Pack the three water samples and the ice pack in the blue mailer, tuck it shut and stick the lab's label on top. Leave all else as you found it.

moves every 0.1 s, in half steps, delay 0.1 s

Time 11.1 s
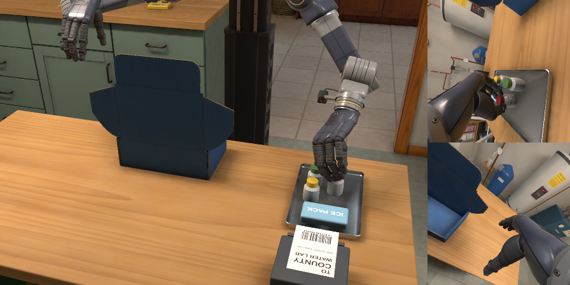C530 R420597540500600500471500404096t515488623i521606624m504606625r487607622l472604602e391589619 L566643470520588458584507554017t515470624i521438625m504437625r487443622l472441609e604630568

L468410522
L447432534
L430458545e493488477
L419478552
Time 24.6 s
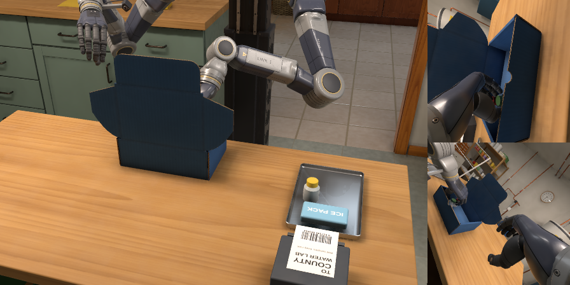C530 R420609553499588453532456416058t515511624i521583625m504584625r488584622l473586609e416629652 L487647509520588457584507554036t514479624i521427626m503428625r487432621l472428609e572630550

hold
hold
hold
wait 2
L504454505t500504500i500496500m501496500r500496500l500496500
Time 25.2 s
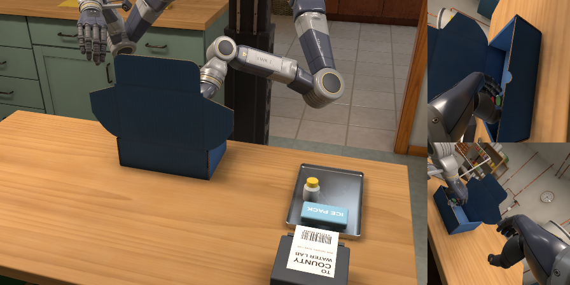C530 R420609553499588453532456416058t515511624i521583625m504584625r488584622l473586609e416629652 L487647509520588457584507554038t515479624i521427625m503427625r487426621l473424609e572630550

L508412510
L524404506
L543418495m500499500e512466471
L571444482e541480490
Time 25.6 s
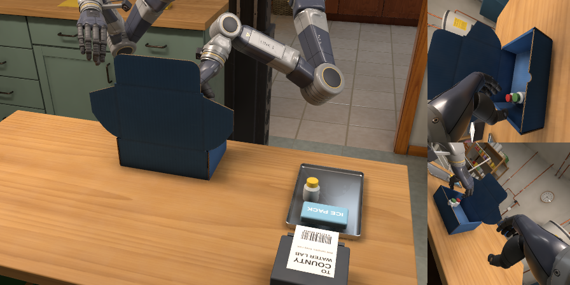C530 R420609553499588453532456416058t515511624i521583625m504584625r488584622l473586609e416629652 L492628510520588457584507554045t515483624i521423625m504423625r487422621l473421609e572623543

L589470471e564500513
L595486464e568508524
L593492458
L588496452
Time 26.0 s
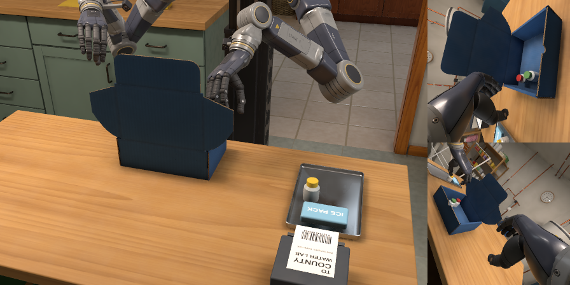C530 R421609553499588453532456416058t515511624i521583625m504584625r488584622l473586609e416629652 L512623501520588457584507554045t515483624i521423625m504423625r487422621l473421609e586624548

L583498445
L579498438
L574500432
L572500428e531484507
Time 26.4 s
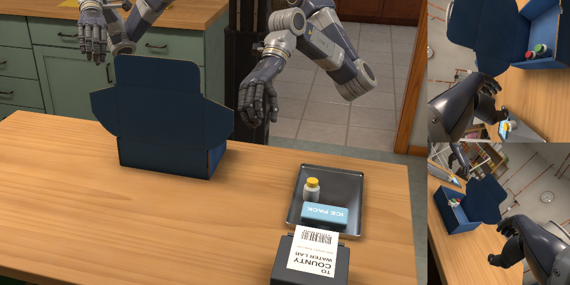C530 R421609553499588453532456416058t515511624i521583625m504584625r488584622l473586609e416629652 L530623487520588458584507553045t515483624i521423625m504423625r487422621l473421609e595624553

L572502428e529482503
L570504429
L567506430
L556524441
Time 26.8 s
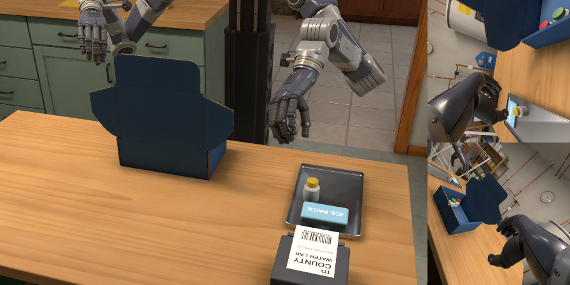C530 R421609553499588453532456416058t515511624i521583625m504584625r488584622l473586609e416629652 L545625471520588458584507554045t515483624i521423625m504423625r487422621l473421609e601621553

L545546456
L528562474
L512564491
L503540501
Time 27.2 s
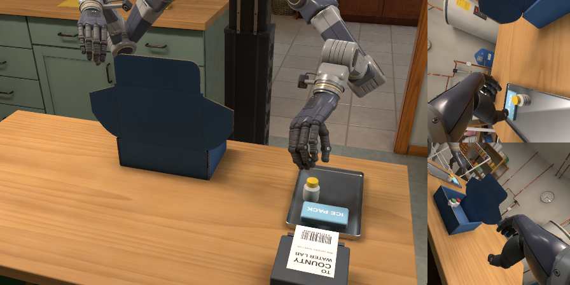C530 R421609553499589453532456416058t515511624i521583625m504584625r488584622l473586609e416629652 L552637464520588458584507554045t515483624i521423625m504423625r487422621l473421609e600625557

hold
hold
hold
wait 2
L501514502t500492501i500508501m500509500r500508500l500508500
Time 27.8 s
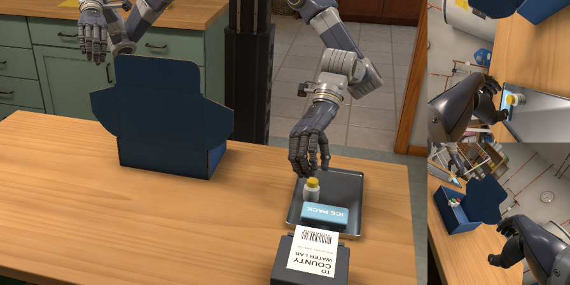C530 R421609553499589453532456416058t515511624i521583625m504584625r488584622l473586609e416629652 L552639464520588457584507554045t515483624i521423625m504423625r487422621l473421609e600626558

L500530504t500488501i500511501m500512500r500511500l500511500
L500536506i500512500m500512500r500512500l500511500e499510513
L500532504t500489500m500506500r500510500l500510500
L501518504t500495499i500507499m500506499r500504500l500505500
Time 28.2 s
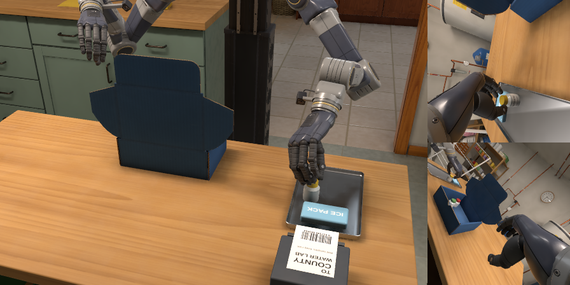C530 R421609553499589453532456416058t515511624i521583625m504584625r488584622l473586609e416629652 L551646464520588457584507554021t515471625i521435626m504436626r487435621l472433609e599628561

Lt500500499i500503500m500501500r500505500l500505500
Lt501495498i500504499m500503499r500504500l500504500
Lt501489497i499505499
Lt502484496i499506498m500504499
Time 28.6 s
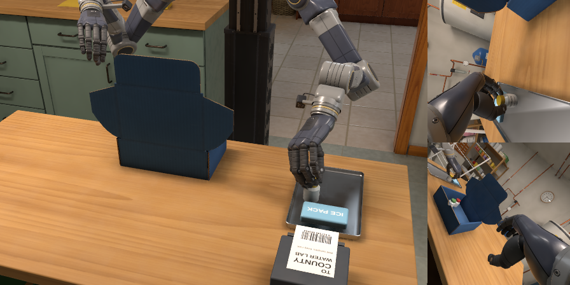C530 R421609553499588453532456416058t515511624i521583625m504584625r488584622l473586609e416629652 L551646465520588457584507554019t515471624i521437626m504437625r487440621l472439609e599629561

Lm500504498
Lt501488497i500507498r500502500l500501500
Lt501491498i500507498
L501492502
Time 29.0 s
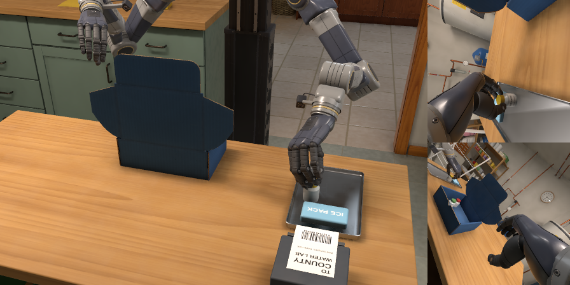C530 R421609553499589453532456416058t515511624i521583625m504584625r488584622l473586609e416629652 L551646465520588457584507554018t515469624i521436626m504436625r487442621l472440609e599629561

L499454503
L494414507i500506498m500504499
L479406523
L463420543
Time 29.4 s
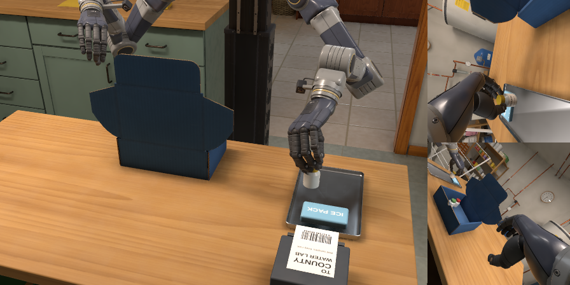C530 R421609553499589453532456416058t515511624i521583625m504584625r488584622l473586609e416629652 L549632467520588457584507554018t515470624i521437625m504437625r487443621l472440609e601624556

L447446560
L436472571t501488496i499507498e490500491
L431488575t501486496m501505498
L429492576i499508498
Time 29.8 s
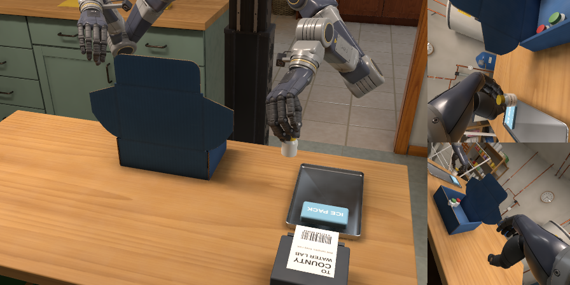C530 R421609553499589453532456416058t515511624i521583625m504584625r488584622l473586609e416629652 L536624481520588457584507554018t515469624i521436625m504437625r487443621l472440609e598623554

L426494573
L422494570
L418496563
L412496555e446486463
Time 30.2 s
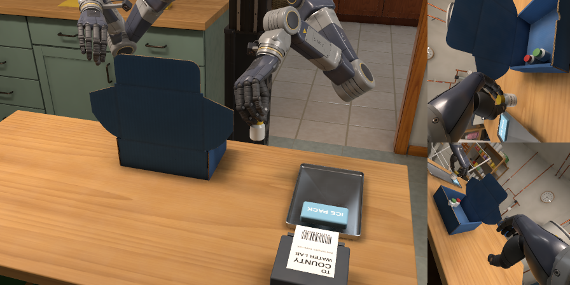C530 R421609553499589453532456416058t515511624i521583625m504584625r488584622l473586609e416629652 L518623497520588457584507554018t515469624i521436625m504437625r487443621l472440609e589625550

L408498545502500499500e440478457
L405498536
L402498529
L400498525
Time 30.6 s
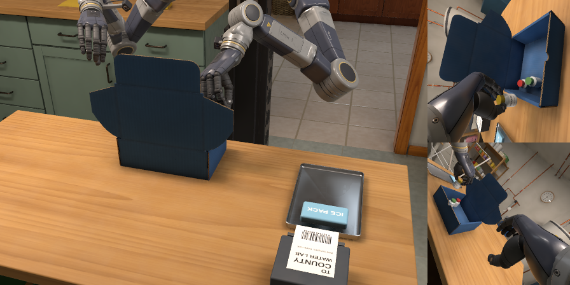C530 R420609553499589453532456416058t515511624i521583625m504584625r488584622l473586609e416629652 L496623505521588458584506554018t515469624i521436625m504437625r487443621l472440609e573620541

L402498524
L408498524e424474483
L446498515
L485498506
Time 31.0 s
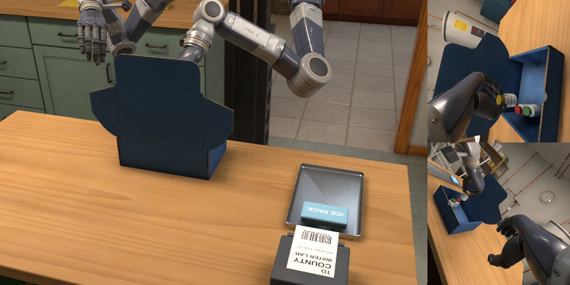C530 R420609553499589453532456416058t515511624i521583625m504584625r488584622l473586609e416629652 L478623509521588458584505554018t515469624i521436625m504437625r487443621l472440609e558615538

L504498500499500503500
hold
L503506501
L499542498
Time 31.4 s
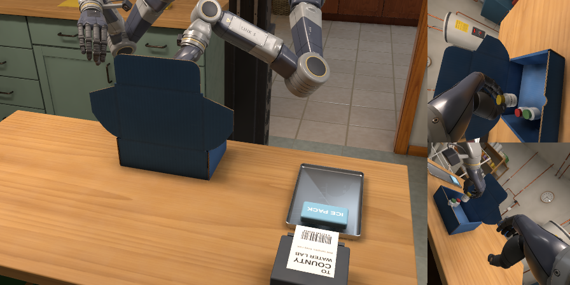C530 R421609553499588453532456416058t515511624i521583625m504584625r488584622l473586609e416629652 L478623509520588458584507554018t515469624i521436625m504437625r487443621l472440609e558615538

L499578492
L502594488
L503590492e524536527
L503562497
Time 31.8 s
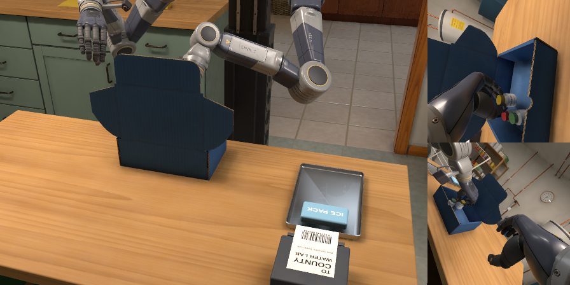C530 R420609553499589453532456416058t515511624i521583625m504584625r488584622l473586609e416629652 L477643507521588458584506554018t515469624i521436625m504437625r487443621l472440609e563624544

L500530500
L501512502
hold
hold
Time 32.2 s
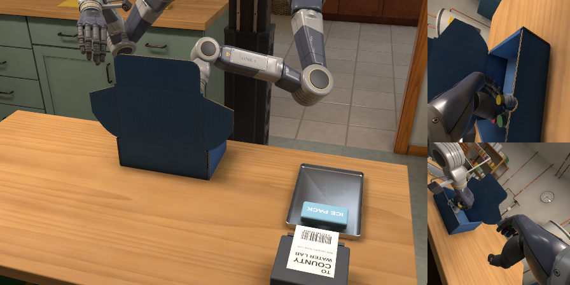C530 R420609553499588453532456416058t515511624i521583625m504584625r488584622l473586609e416629652 L477647507520588458584507554018t515469624i521437625m504437625r487443621l472440609e564626545

Lt500490497i500506498m500504498
L503498501t500497499i500502499m500501499
Lt500501500i500499500m500499500r500499500l500499500
Lt500502500i500498500m500498500r500497500l500497500
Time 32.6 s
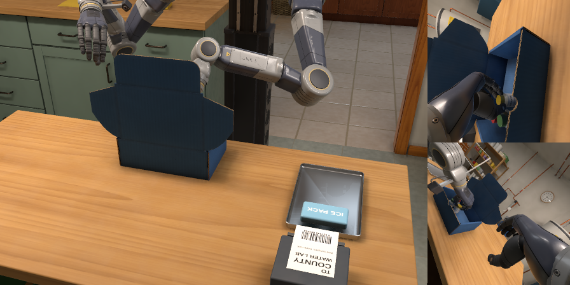C530 R420609553499588453532456416058t515511624i521583625m504584625r488584622l473586609e416629652 L477647507520588458584507554020t515470624i521436625m504436625r487443621l472440609e564626545

Lt500503500i500497500m500497500r500496500l500496500
Lt500504500i500496500m500496500r500495500l500495500
Lt500508500i500492500m500492500r500486500l500490500
Lm500494500r500489500l500490500
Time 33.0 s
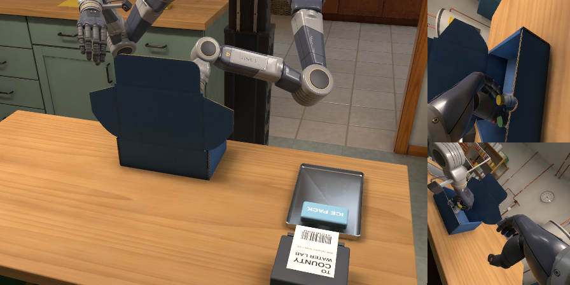C530 R420609553499588453532456416058t515511624i521583625m504584625r488584622l473586609e416629652 L477647507520588458584507554029t514475624i521431625m504431625r487436621l472434610e564626545

Li500496500r500491500l500490500
hold
L504474505t501507500i500494500m500493500r500492500l500491500
L506432509t501515500i500485500m500485500r500485500l500485499
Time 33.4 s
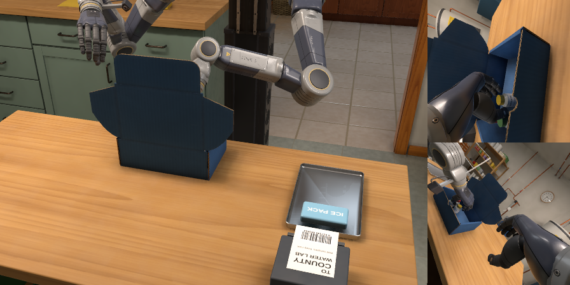C530 R420609553499589453532456416058t515511624i521583625m504584625r488584622l473586609e416629652 L477644507520588458584507554040t515481624i521426625m504426625r487426621l472423610e563625545

L516408509t500519500i500481500m500481500r500482501l501484498
L536408505r500486500e507464474
L563430496e535478484
L589462486l500497499e561500501
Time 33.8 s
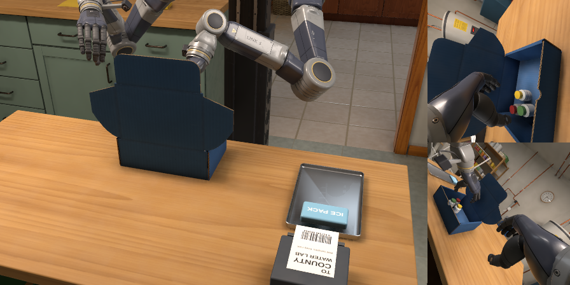C530 R420609553499588453532456416058t515511624i521583625m504584625r488584622l473586609e416629652 L485626507520588457584507554076t515499624i521407625m504407625r487407622l473407608e566619540

L602484481
L603492478
L601494472
L597498463
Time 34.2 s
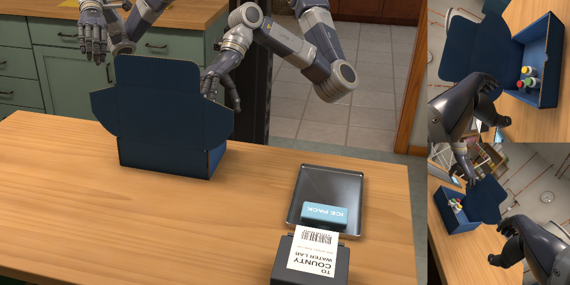C530 R421609553499588453532456416058t515511624i521583625m504584625r488584622l473586609e416629652 L507624502520588458584507554077t515500624i521407625m504407625r487406622l473405607e582623546

L590502451503492501500e557506529
L583504439506478509500e539502521
L576506426507470512500e522502513
L567512419510468513500e510498503
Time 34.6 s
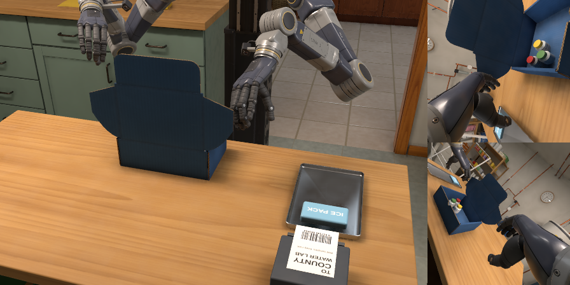C530 R421609553499588453532456416058t515511624i521583625m504584625r488584622l473586609e416629652 L526625489520591464575509565078t515500624i521407625m504407625r487406622l473405607e592625551

L562512417510468513500e505492496
L561512415507470512500e503488490
L561512415507470512500e500484485
L561512415507468512500e496480480
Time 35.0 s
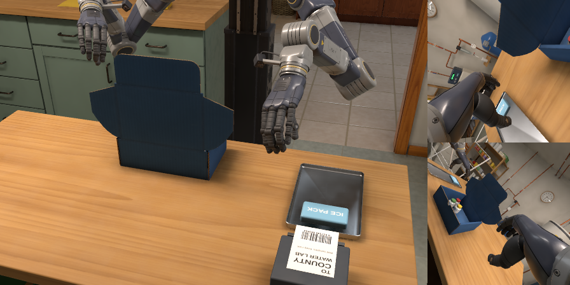C530 R421609553499588453532456416058t515511624i521583625m504584625r488584622l473586609e416629652 L539628470518595476557510582078t515500624i521407625m504407625r487406622l473405607e593622549

L560512418507468512500e493476477
L556514419508466514500
L549526429505470513500
L540542445503480507500
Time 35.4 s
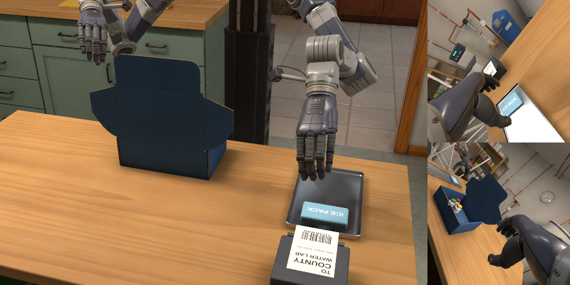C530 R421609553499588453532456416058t515511624i521583625m504584625r488584622l473586609e416629652 L552633452513598486534509594078t515500624i521407625m504407625r487406622l473405607e590617544

L526556464501490504500
L512568482
L503558497
L499526503
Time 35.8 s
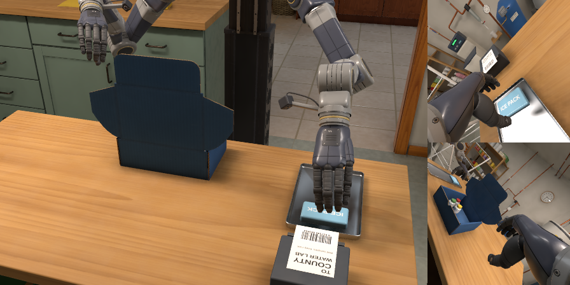C530 R421609553499589453532456416058t515511624i521583625m504584625r488584622l473586609e416629652 L555646447512599488530508595078t515500624i521407625m504407625r487406622l473405607e589620545

hold
hold
hold
hold
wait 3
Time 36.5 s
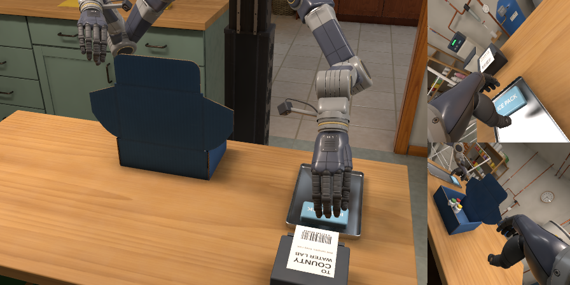C530 R421609553499589453532456416058t515511624i521583625m504584625r488584622l473586609e416629652 L555647447512598488530508595078t515500624i521407625m504407625r487406622l473405607e588620546

L500514500500504500500t500491500i500508500m500508500r500509500l500507502
L500528500500506500500t500487500i500512500m500512500r500512500l500511502
L499536503500506500500t500488500i500512500m500512500r500512500l500510502
L501532502498506501500t500489500i500511500m500511500r500511500l500506500
L501518502498504501500t501497500i500501500m500500499r500505500l500505500
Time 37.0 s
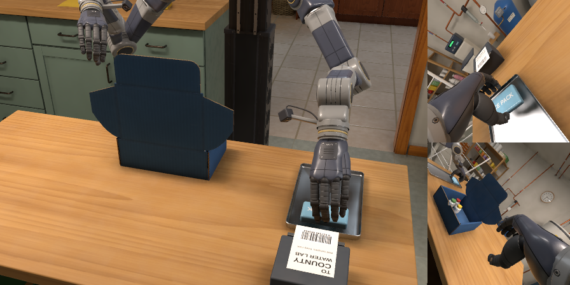C530 R421609553499589453532456416058t515511624i521583625m504584625r488584622l473586609e416629652 L555653447511599487534508594054t515488624i521419625m504419625r487419622l473416609e588622547

L501506502500502500500t501492500i500503500m500500499r500503500l500505500
Lt501491499
Lt500489499i500506499m500503500r500502500l500503500
Lt500489499i500508499m500504500
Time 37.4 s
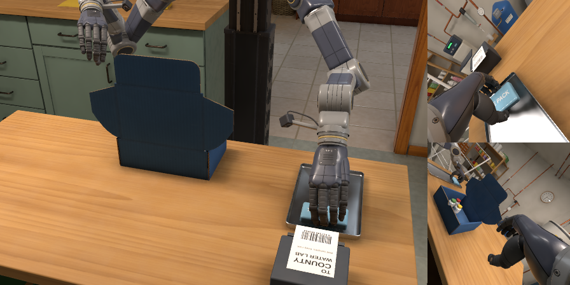C530 R421609553499589453532456416058t515511624i521583625m504584625r488584622l473586609e416629652 L555654446511598487535509593051t515486624i521420625m504420625r487423622l473423609e588622548

Lt500488499i500509499m500505500l500502500
Lt501486498i499509499r500502500
Lt501484498i499510499m500505500r501503500l500501500
L501492502t501483497m500505499l500501500
L501456502e510480487
L501416502
L499396507
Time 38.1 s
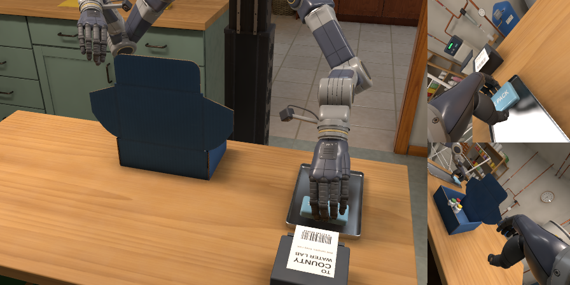C530 R421609553499589454532456416058t515511624i521583625m504584625r488584622l473586609e416629652 L555645446511598487535509593050t515486624i521420625m504420625r488425622l473424609e590619545

L491398516
L477414535
L462436556500498500500
L453462571500496500500t500482498i500511499r500502499e500506504
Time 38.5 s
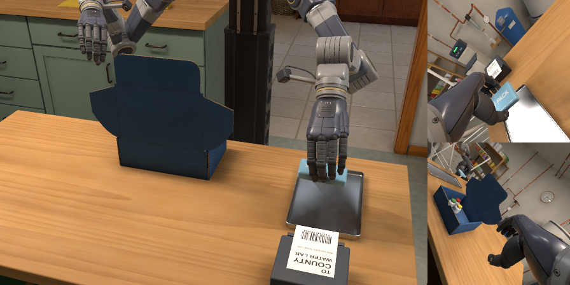C530 R421609553499589453532456416058t515511624i521583625m504584625r488584622l473586609e416629652 L550626454511598486535509593050t515486624i521420625m504420625r488425622l473424609e590615543

L447482582502496499500
L444492585
L442496586502498499500
L442496586501496502500
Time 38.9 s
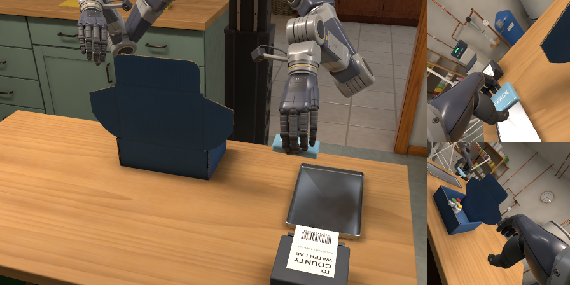C530 R421609553499589453532456416058t515511624i521583625m504584625r488584622l473586609e416629652 L538624472512598487532509594050t515485625i521420625m504420625r488426621l473424609e589620546

L441498584501496502500
L441498584502496499500e475508497
L438498581e471504492
L433498574502498499500m501506499r499500501e461502488
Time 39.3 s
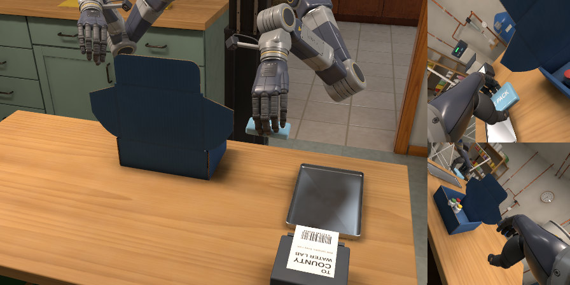C530 R421609553499589453532456416058t515511624i521583625m504584625r488584622l473586609e416629652 L524623490512598487530509595050t515485625i521420625m504420625r488426621l473424609e583623546

L425502567e448498484
L417504557500498500500e441492481
L411506547r500501500e434488481
L406508535e431486483
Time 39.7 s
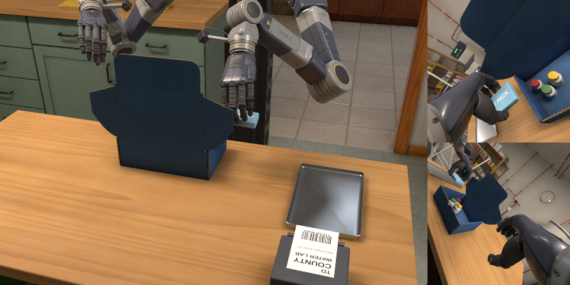C530 R420609553499589453532456416058t515511624i521583625m504584625r488584622l473586609e416629652 L506624503512598487528509595050t515485625i521420625m504420625r487426622l473424609e570621542

L406510529e428482486
L405510525
L405510525
L405508525
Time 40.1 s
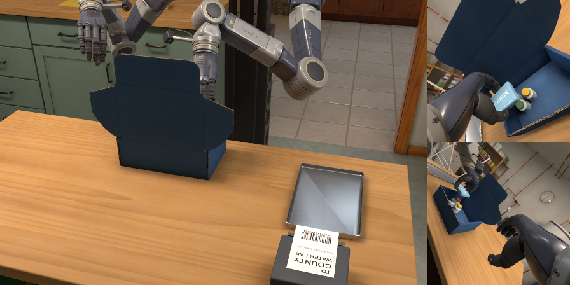C530 R420609553499589453532456416058t515511624i521583625m504584625r488584622l473586609e416629652 L484627508513598488528508596050t515485625i521420625m505420625r487426622l473424609e553617540

L406508525
L406510525e426474508
L413508524e433472510
L448504516
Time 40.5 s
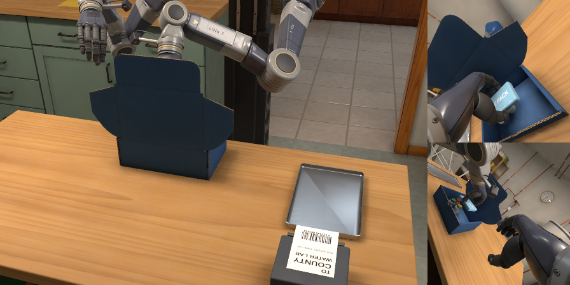C530 R420609553499589453532456416058t515511624i521583625m504584625r488584622l473586609e416629652 L463629514513598488528508596050t515485625i521420625m505420625r487426622l473424609e536612542

L487500505
hold
hold
hold
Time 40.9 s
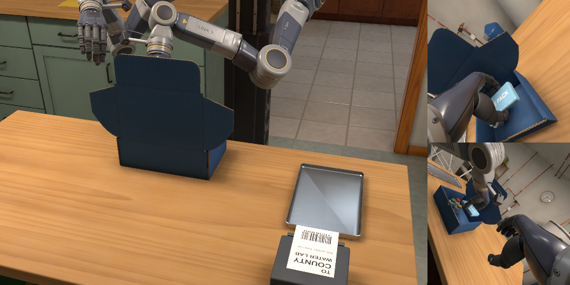C530 R421609553499589453532456416058t515511624i521583625m504584625r488584622l473586609e416629652 L461629514512598487528509595050t515485625i521420625m505420625r487426622l473424609e535611543

hold
L500530500
L500564496
L501576493
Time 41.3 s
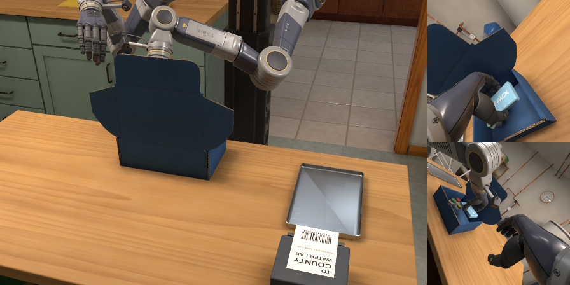C530 R420609553499588453532456416058t515511624i521583625m504584625r488584622l473586609e416629652 L460637513512598487528509595050t515485625i521420625m505420625r487426622l473424609e536614544

L501572493
L502566495
L501556497
L501538497
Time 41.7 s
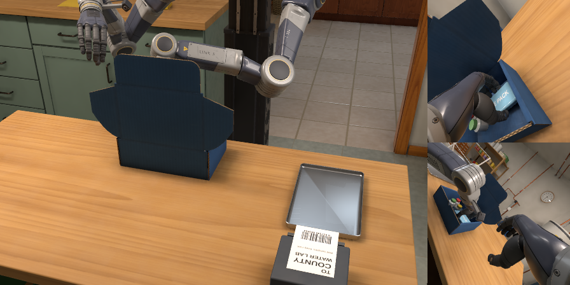C530 R420609553499589453532456416058t515511624i521583625m504584625r488584622l473586609e416629652 L460652512512598487528509595050t515485625i521420625m505420625r487426622l473424609e539621548

L503520501e504502500
L503508503
hold
hold
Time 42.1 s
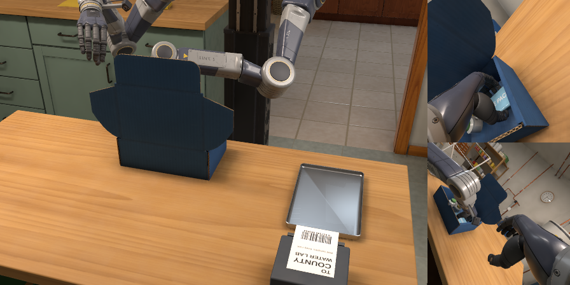C530 R420609554499588453532456416058t515511624i521583625m504584625r488584622l473586609e416629652 L460654512512598486529509595050t514486625i521420625m505420625r487426621l473424609e539621548

L504502500t501487498i500508499m499505498
Lt500495500i500503500m500502500r500500501
Lt500501500i500499500m500499500r500499500l500499500
Lt500502500i500498500m501498500r500497500l500497500
Lt500503500i500496500m500496500r500496500l500496500
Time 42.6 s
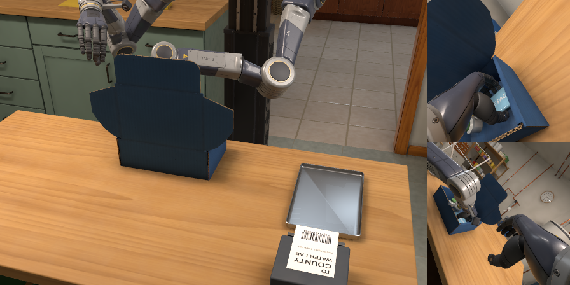C530 R420609553499588453532456416058t515511624i521583625m504584625r488584622l473586609e416629652 L460654512512598487529509595054t515488625i521419626m504419625r487426621l473423609e539621548

L503500501t500503500r500495500l500496500
R502498499499498503500 L503492503m500498500
R501496491495486509500 L504454505i500501500r500498500
R501494482489474515500 L505412507i500501500r500495501l500496500
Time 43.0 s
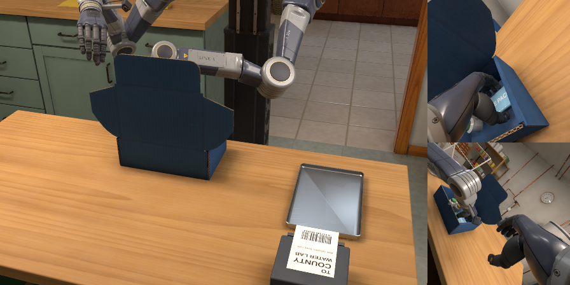C530 R420609552499588452537456418058t515511624i521583625m504584625r488584622l473586609e415629651 L460650512512598487528509595059t515490625i522416626m505416625r487421621l472419609e539620547

R502492478488470518500 L506394509l500496500
R502492478488468518500 L509398507500502500500l500496500e486456476
R499494477488468518500 L520420503495514498500t500499500m499500500
R499494477488470518500 L533444497488528496500
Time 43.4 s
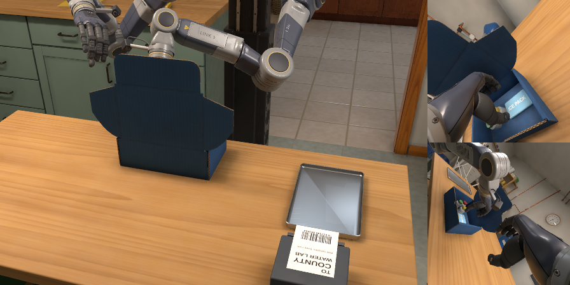C530 R420607547500583444561456435058t515511624i521583625m504584625r488584622l473586609e412627647 L462629513512598485533510594059t515490625i522417626m505416625r487417622l472414609e538612542

R502492478488470518500 L543462494483542496500
R502492478490468517500 L551472493480552493500
R501494476490468517500 L556476490478554494500
R501494476489470520500e477476468 L558476490476556494500e606514496
